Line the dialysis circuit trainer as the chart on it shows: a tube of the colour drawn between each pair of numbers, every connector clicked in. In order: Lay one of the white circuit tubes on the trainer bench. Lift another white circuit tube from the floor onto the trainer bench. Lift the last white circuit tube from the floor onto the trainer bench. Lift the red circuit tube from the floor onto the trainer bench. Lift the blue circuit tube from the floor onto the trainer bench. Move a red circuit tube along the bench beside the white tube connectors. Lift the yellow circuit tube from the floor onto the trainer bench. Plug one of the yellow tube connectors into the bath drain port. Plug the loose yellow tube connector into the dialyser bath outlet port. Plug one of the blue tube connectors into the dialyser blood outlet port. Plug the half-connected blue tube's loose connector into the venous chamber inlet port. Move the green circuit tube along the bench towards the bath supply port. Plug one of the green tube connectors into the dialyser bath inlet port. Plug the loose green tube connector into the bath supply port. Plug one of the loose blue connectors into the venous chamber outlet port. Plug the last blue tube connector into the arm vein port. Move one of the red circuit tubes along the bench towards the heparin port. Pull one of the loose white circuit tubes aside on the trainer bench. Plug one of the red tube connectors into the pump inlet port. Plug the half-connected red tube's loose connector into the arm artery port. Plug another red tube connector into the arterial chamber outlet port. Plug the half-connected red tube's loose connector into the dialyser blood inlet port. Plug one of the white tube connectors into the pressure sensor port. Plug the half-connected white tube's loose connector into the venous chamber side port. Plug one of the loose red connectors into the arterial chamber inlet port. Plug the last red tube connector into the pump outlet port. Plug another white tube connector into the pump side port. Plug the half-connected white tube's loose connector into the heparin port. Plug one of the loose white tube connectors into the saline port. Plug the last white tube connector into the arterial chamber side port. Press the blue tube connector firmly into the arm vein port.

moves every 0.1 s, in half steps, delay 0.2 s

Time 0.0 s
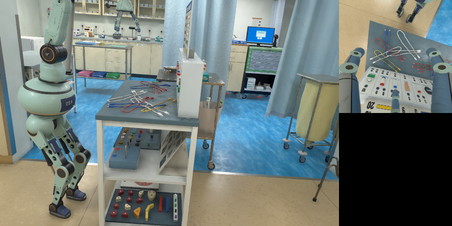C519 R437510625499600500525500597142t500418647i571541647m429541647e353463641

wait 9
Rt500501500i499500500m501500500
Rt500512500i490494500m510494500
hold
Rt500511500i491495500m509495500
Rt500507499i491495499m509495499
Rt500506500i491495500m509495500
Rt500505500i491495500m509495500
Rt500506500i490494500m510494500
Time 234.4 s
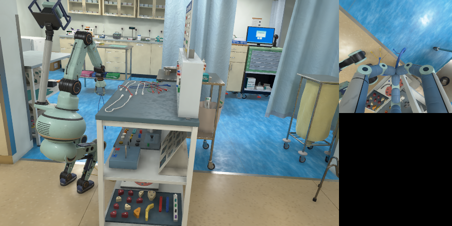C519 R356656811502598519598494521002t500491633i508505633m493505633e339532740

R503380500514510500500
R506382499513512499500
R507380500513514499500
R508380499516514499500
R510382497516514499500
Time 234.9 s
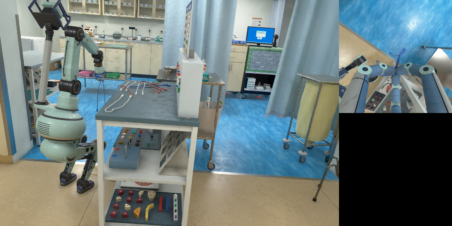C519 R356623811506595531599491509002t500491633i508505633m493505633e332525716

R512382496516514499500
R517384497516514499500
R521382495517516500500
R523382495517518500500
R526384494518520498500
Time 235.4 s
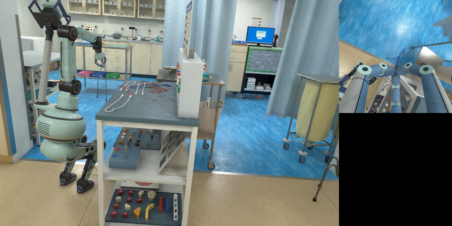C519 R361590811511589544599490494002t500491633i508505633m493505633e327525700

R529386494518522498500
R534388490518524498500
R540390489518524498500
R544392487520526497500
R548394485520528497500
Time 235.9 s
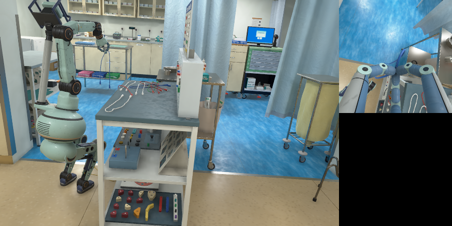C519 R370559809522580555596492472002t500491633i509505633m493505633e322525695

R553400481521530495500
R557404479521532495500
R562410475519534494500
R568416470519536494500
R573424466517536493500
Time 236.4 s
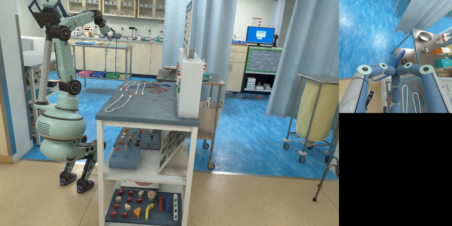C519 R385532804541569560584497446002t500491633i509505633m493505633e317525699

R577428461517538493500
R579438458516538492500
R584444451514540490500
R584452447513540492500
R584458440513542492500
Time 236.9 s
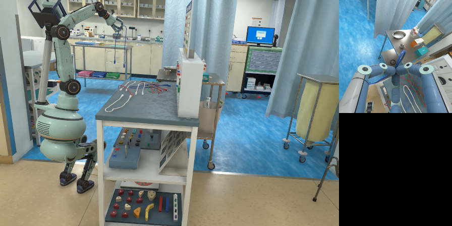C519 R406513793564557551561503420002t500491633i509505633m493505633e315525709

R585468435511540491500
R583474431510538490500
R583480424509540491500
R582486419507540493500
R580492415507538493500
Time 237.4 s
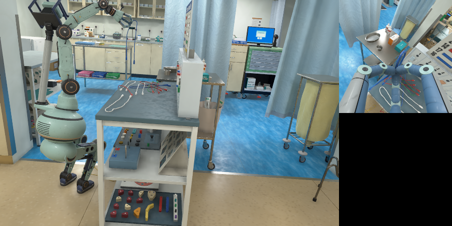C519 R429504774583548530529510405002t500492633i509505633m493505633e317526719

R577498412507536493500
R572502409507534493500
R567506405506532495500
R562510402505532496500
R563512398505532496500
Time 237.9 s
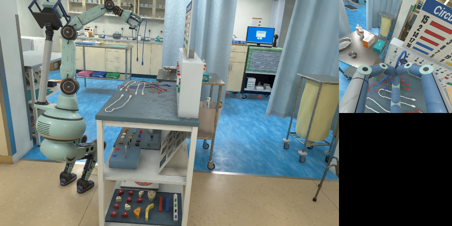C519 R449503750591542506499517401002t500492633i509505633m493505633e324527726

R557514398505530496500
R549516403505528496500
R544518404505526496500
R539520407505524496500
R534520411504522498500
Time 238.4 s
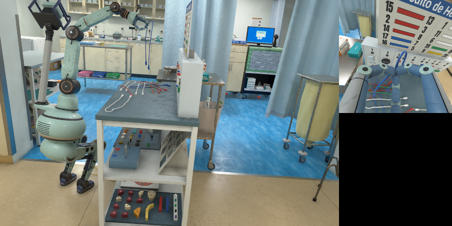C519 R464506723590540485474523406002t500492633i509505633m493505633e333527727

R530520416504522498500
R526516423504520498500
R520516426504518498500
R516514433504514498500
R514514439503514500500
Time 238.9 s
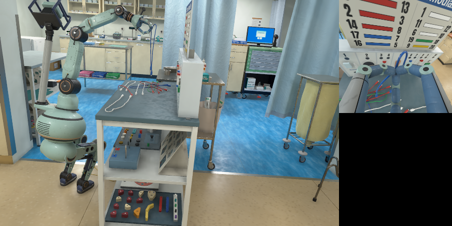C519 R471510702587539471459528413002t500492633i509505633m493505633e340528726

R513514443503514500500
R511512446501512498500
R508510454501510498500
R506508460503508500500
R507508466503508500500
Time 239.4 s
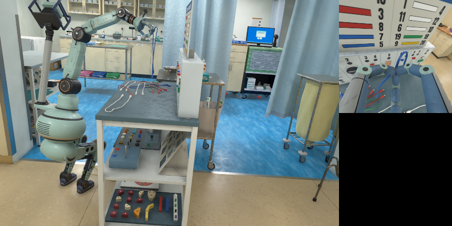C519 R474514685584539462449531420002t500492633i509505633m493505633e346528724

R506508470501506498500
R502506477501504498500
R501504481501504498500
R501502491
hold
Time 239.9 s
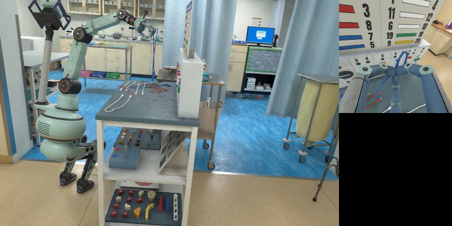C519 R476516677582540459446533423002t500492633i509505633m493505633e348529722

R500500500
hold
hold
hold
hold
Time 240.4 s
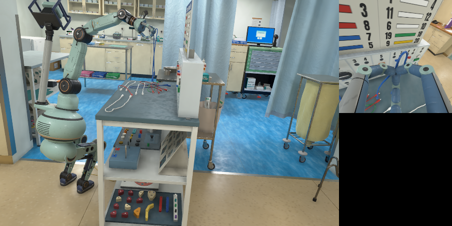C519 R476516677582539458445533423002t500492633i509505633m493505633e348529722

hold
hold
hold
hold
R501504496
R501508491502502501500
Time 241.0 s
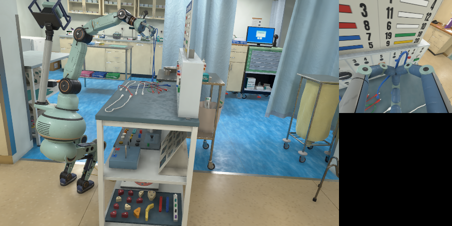C519 R476516677582539458445533423002t500492633i509505633m493505633e348529722

R503514485503504500500
R504518483503504500500
R505522479503504500500
R505526476504504501500
R505530472504506501500
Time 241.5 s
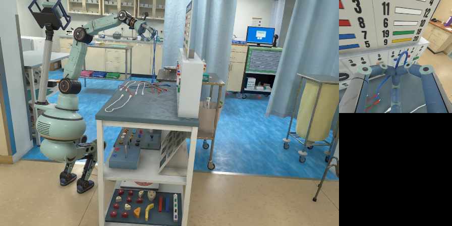C519 R477520673581540457443534425002t500492633i509505633m493505633e349529721

R505536469506508502500
R504540466506508502500
R505546462508508503500
R505552459509510504500
R504558456511510505500
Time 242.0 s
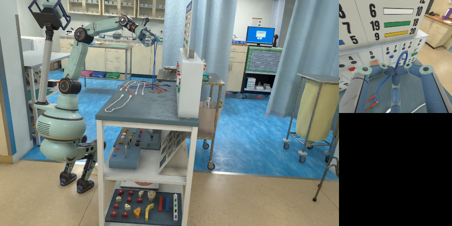C519 R478530664577544454438537431002t500492633i509505633m493505633e351529720

R504558456511510505500
R502564452511512508500
R502566452511514508500
R501564454511514508500
R501564454513512509500
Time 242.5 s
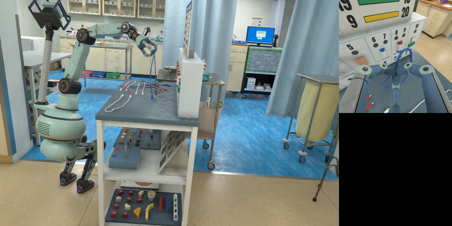C519 R479547651569553451429540443002t500492633i509505633m493505633e357530716

R501564454513512509500
R501564454513514509500
R500564456510514510500
R498564454512514511500
R496562453513514509500
